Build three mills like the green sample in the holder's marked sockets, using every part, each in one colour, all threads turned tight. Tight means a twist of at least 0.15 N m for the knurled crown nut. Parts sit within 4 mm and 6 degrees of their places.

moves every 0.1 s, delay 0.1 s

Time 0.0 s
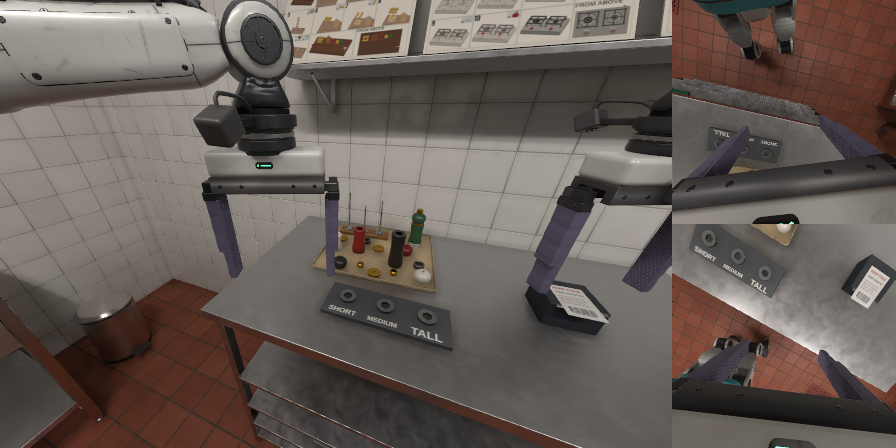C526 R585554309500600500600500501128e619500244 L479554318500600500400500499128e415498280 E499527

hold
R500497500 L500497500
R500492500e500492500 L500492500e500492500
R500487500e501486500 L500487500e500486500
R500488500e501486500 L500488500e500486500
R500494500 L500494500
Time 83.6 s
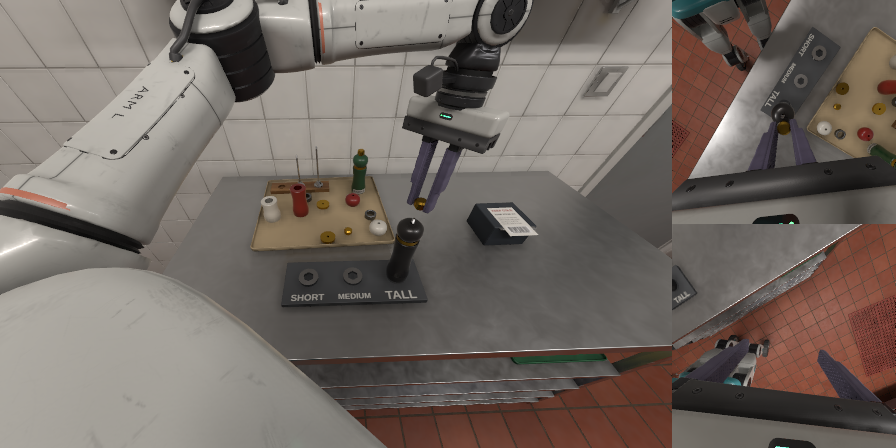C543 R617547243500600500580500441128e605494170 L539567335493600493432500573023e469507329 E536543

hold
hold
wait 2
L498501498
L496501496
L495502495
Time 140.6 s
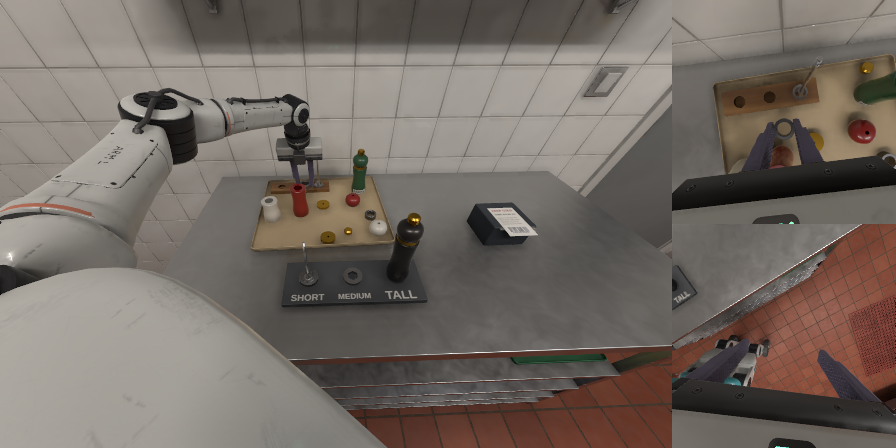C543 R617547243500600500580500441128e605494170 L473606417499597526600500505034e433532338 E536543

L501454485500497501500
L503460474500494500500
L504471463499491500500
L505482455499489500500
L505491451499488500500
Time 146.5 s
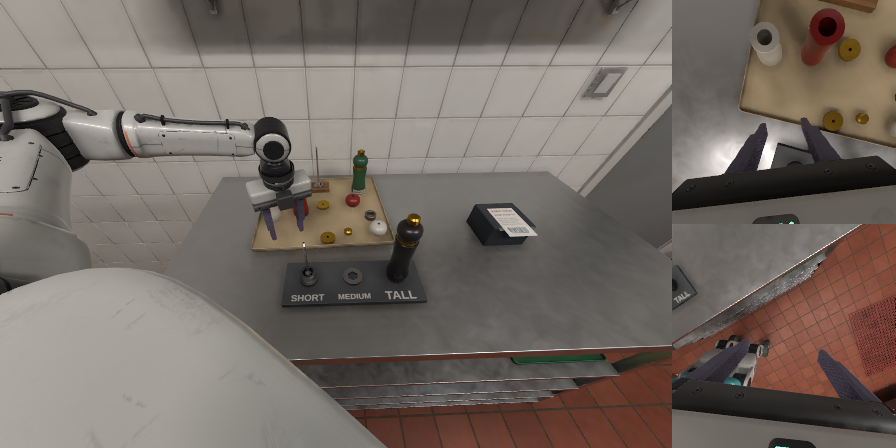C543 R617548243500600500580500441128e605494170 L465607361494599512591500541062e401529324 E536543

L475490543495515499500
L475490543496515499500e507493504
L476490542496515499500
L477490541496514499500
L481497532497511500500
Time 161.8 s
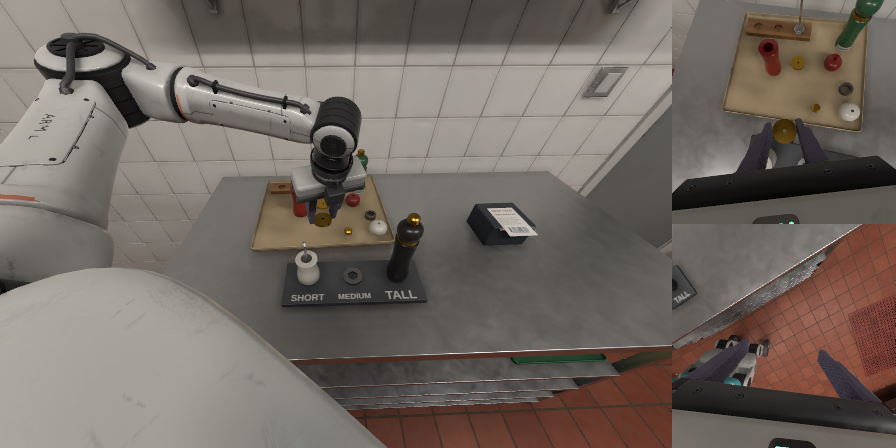C543 R617547243500600500580500441128e605494170 L490589352485592536592499540043e426516333 E536543

L493470456499473500500
L494478459500475500500
L496492466500479501500e515484497
L498504477499486501500e512486497
L499512489499493500500e507493498
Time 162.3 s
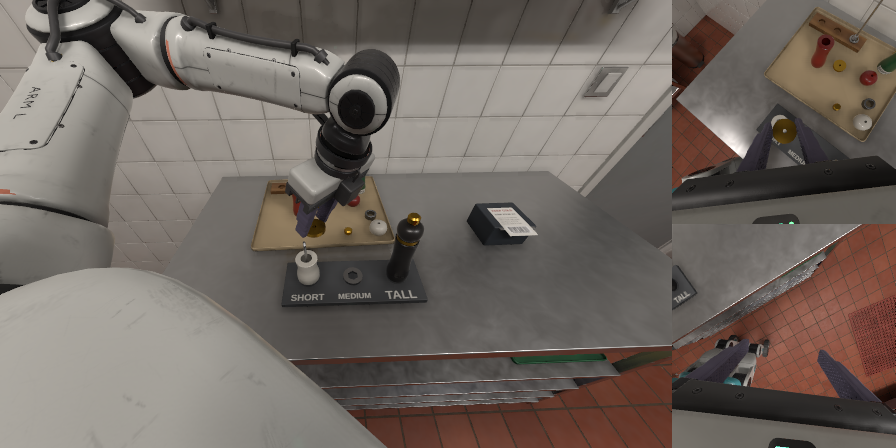C543 R617547243500600500580500441128e605494170 L486577330470592526565499576043e434506331 E536543

L499513496
hold
hold
L501500500
hold
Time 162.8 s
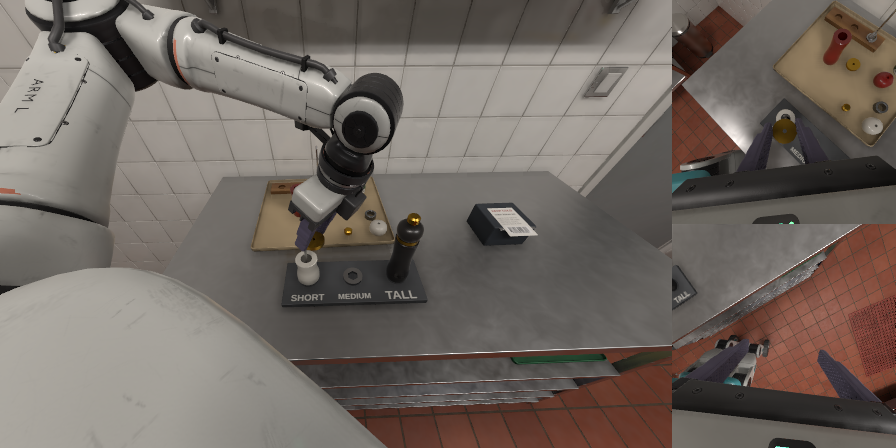C543 R617547243500600500580500441128e605494170 L486581327469592523560500580043e436505331 E536543

hold
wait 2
L496500503
L493500506
L491501507
L491502507501500501500
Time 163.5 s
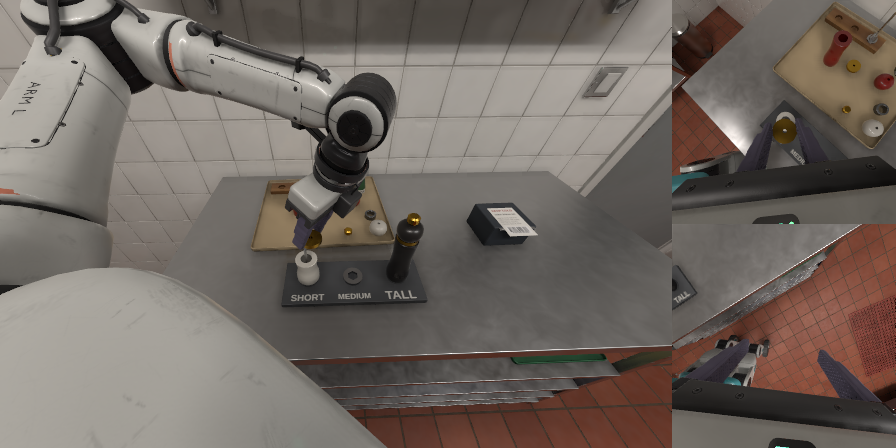C543 R617547243500600500580500441128e605494170 L484581329469592523560500580043e434505331 E536543

L492502506
L493503506
L495504505
L496504503
L498504501
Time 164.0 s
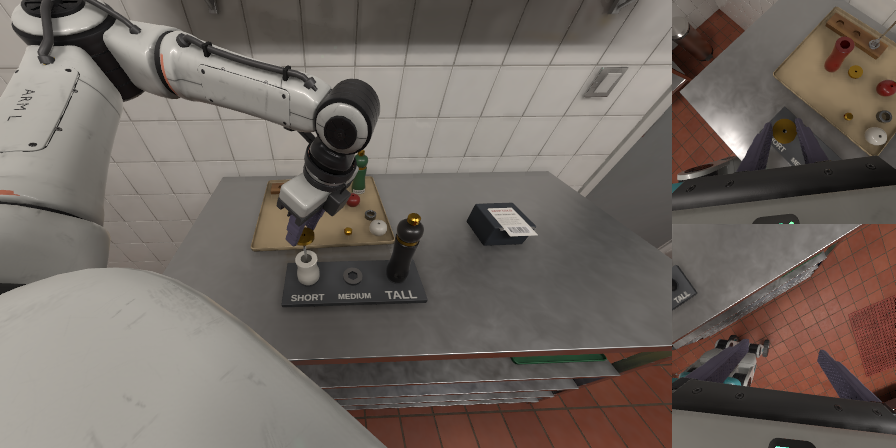C543 R617547243500600500580500441128e605494170 L480583332468592524560500580043e430508331 E536543

L500504500
L501504500
L500504500
L500505500
L500505500
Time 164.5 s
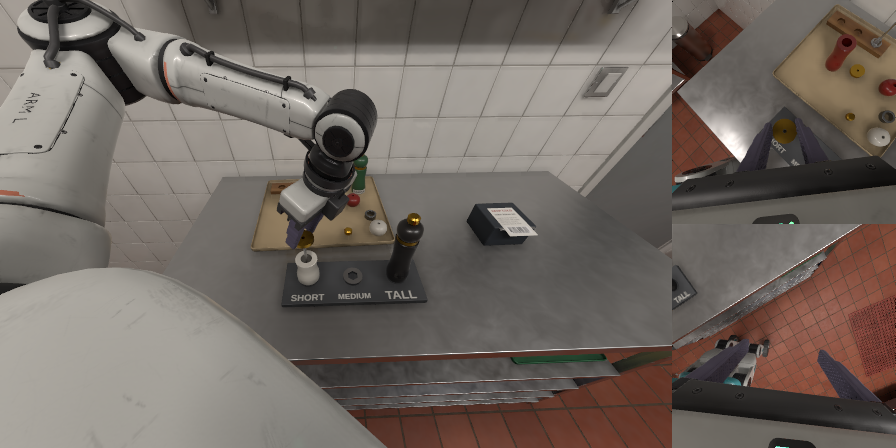C543 R617547243500600500580500441128e605494170 L480585332468592524560500580043e430509332 E536543

hold
hold
hold
L500508500
L500517500
L500523500e505506503
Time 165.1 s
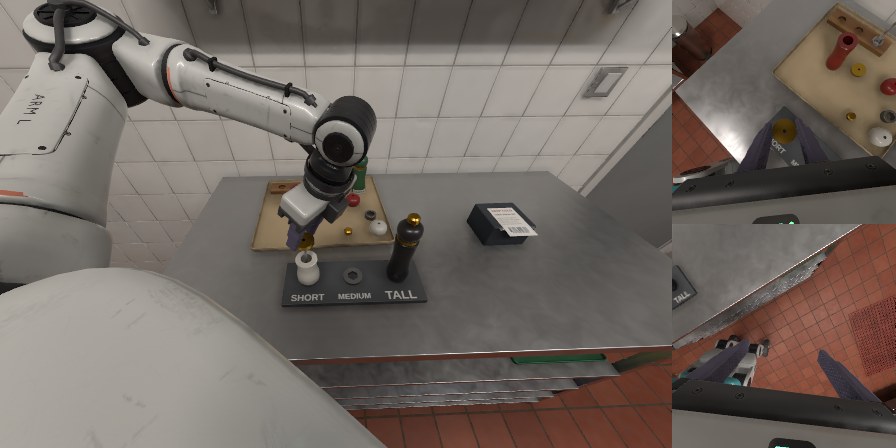C543 R617547243500600500580500441128e605494170 L480589332468592524560500580041e430511333 E536543

L500522500500500500490
L500517499500500500490
L500512500500500500490
L500509500
L501508500
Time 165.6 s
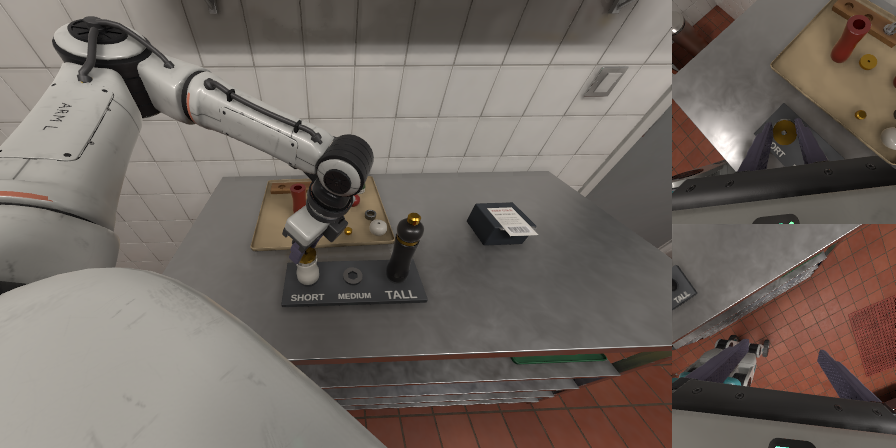C543 R617547243500600500580500441128e605494170 L480598332468591524560500580041e433513334 E536543

hold
L500505500
hold
hold
L500496500
L500486500
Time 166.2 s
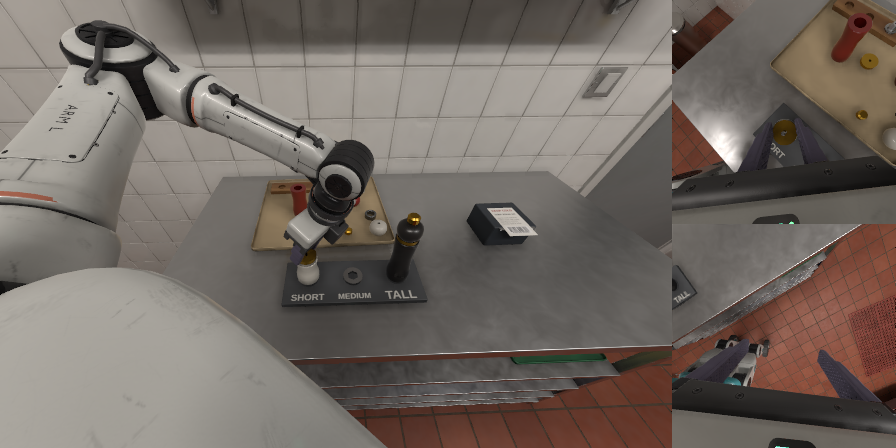C543 R617547243500600500580500441128e605494170 L480599332467591524560500580041e433514334 E536543

L500475500
L500469499
L500468500500500500500e494485493
L501470499
L504480492
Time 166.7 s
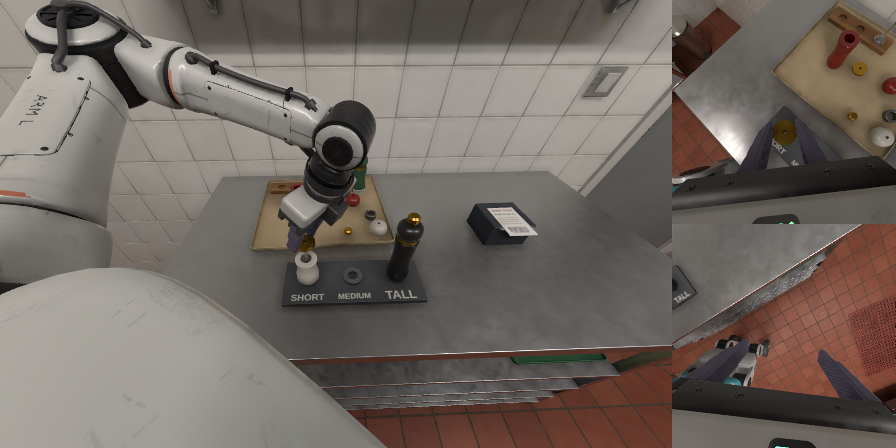C543 R617547243500600500580500441128e605494170 L480586332468592524560500580041e430509332 E536543

L506490485
L507496483
L507499485
L504500492
L501500497
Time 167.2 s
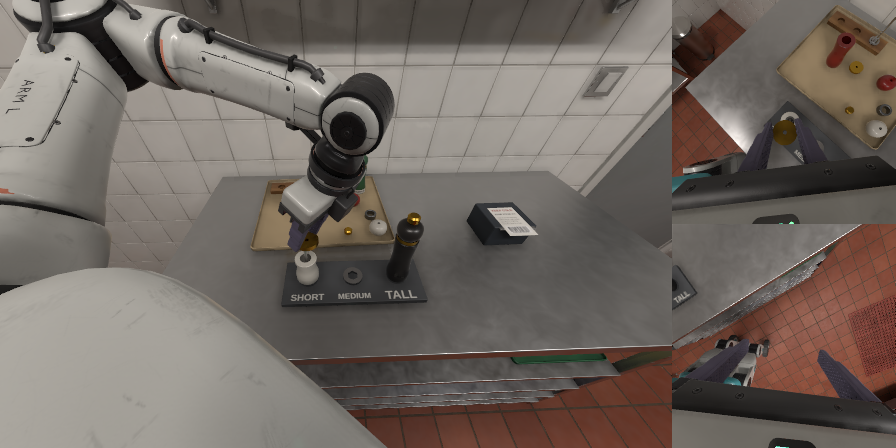C543 R617547243500600500580500441128e605493170 L483580325468591524560500580041e434504331 E536543

hold
hold
hold
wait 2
L500500500502500502500
L500500498504500504500
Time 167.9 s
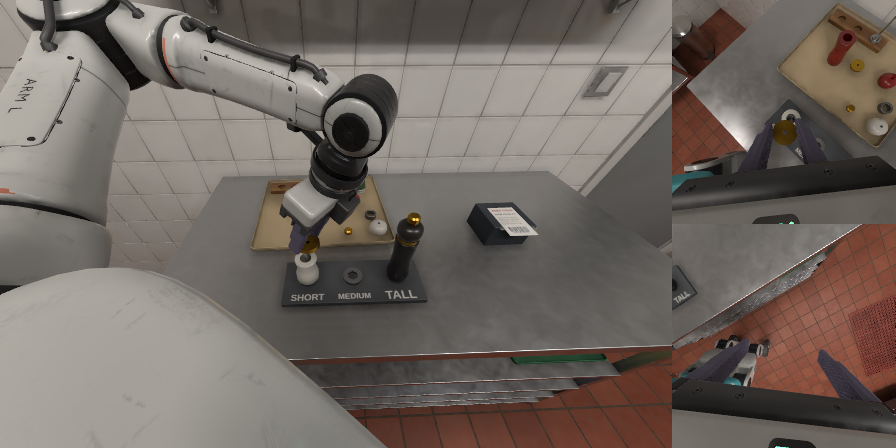C543 R617547243500600500580500441128e605494170 L483580325468591524560500580041e434504331 E536543

L501500497504500505500
L501500498503500505500
hold
hold
hold
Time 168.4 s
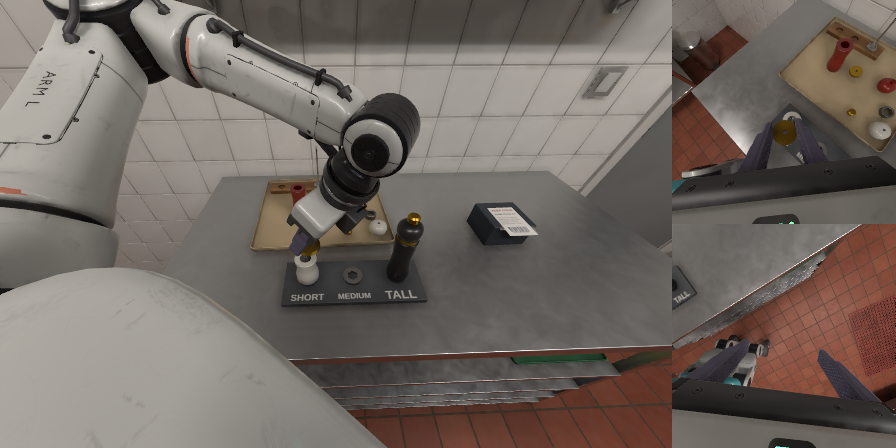C543 R617547243500600500580500441128e605494170 L483580324461587529560500580041e442502331 E536543

hold
hold
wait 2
L497500505
L495500510
L494501512
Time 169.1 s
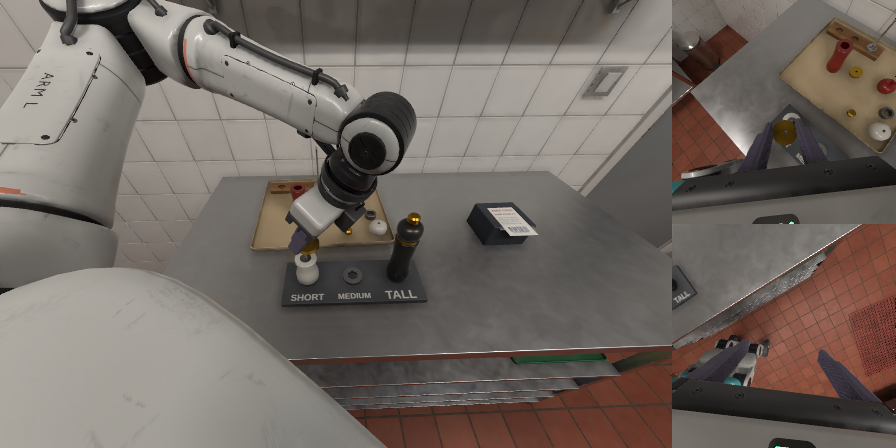C543 R617547243500600500580500441128e605494170 L483580325461588529560500580041e441503331 E536543

L494502512
L495503511501500501500e494500500
L496503510
L497504508
L498505505
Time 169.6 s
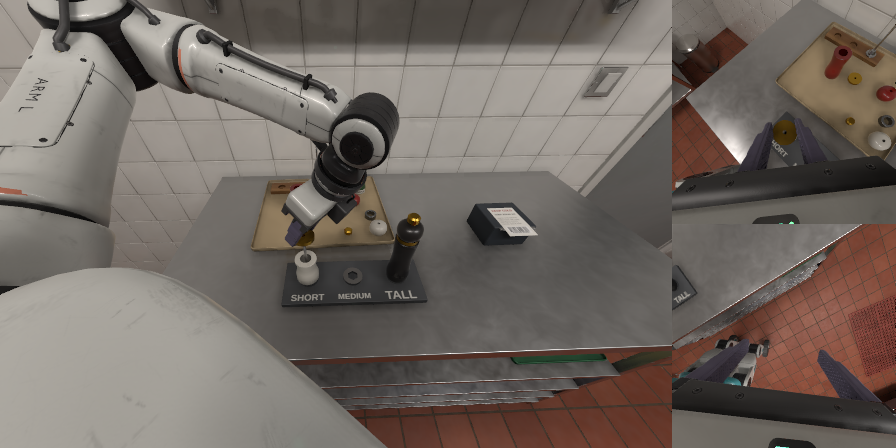C543 R617547243500600500580500441128e605494170 L480582331461587529560500580041e436504331 E536543

L499504502
L500504500
L500505499
L500505500
L500505500
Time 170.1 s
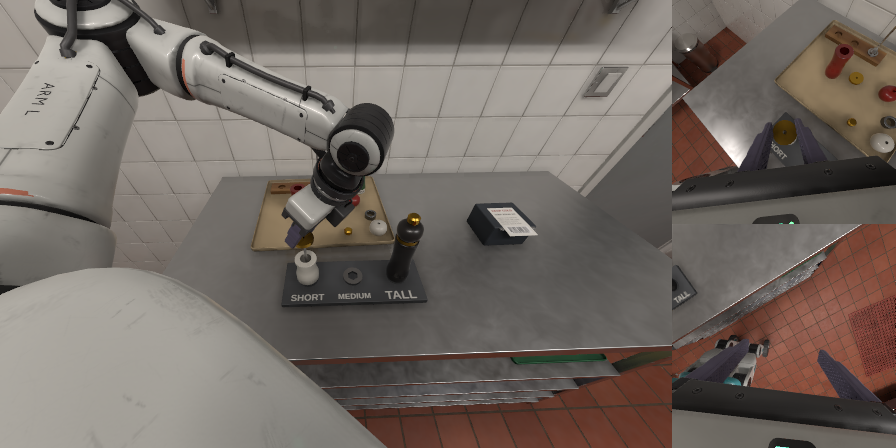C543 R617547243500600500580500441128e605494170 L480585332461587530560500580041e436506332 E536543

L500504500
L500502500
hold
hold
L500509500
L500518500
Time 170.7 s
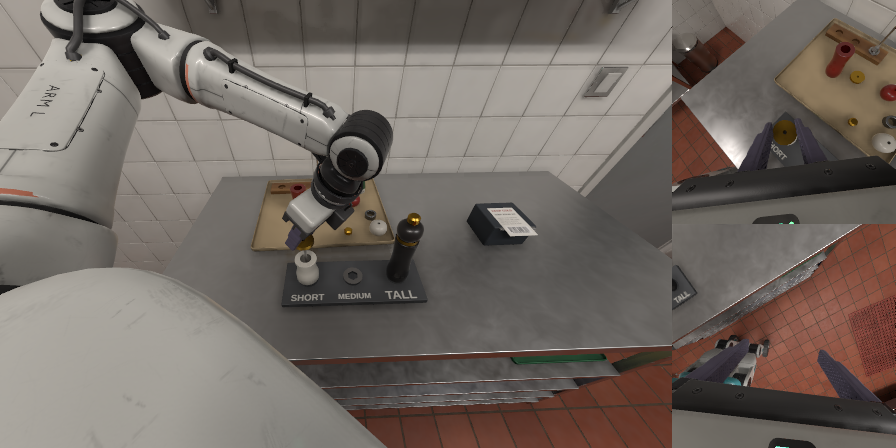C543 R617547243500600500580500441128e605494170 L480586332461587530560500580041e436507332 E536543

L500522500
L500521501
L500517500
L500512500
L500509500
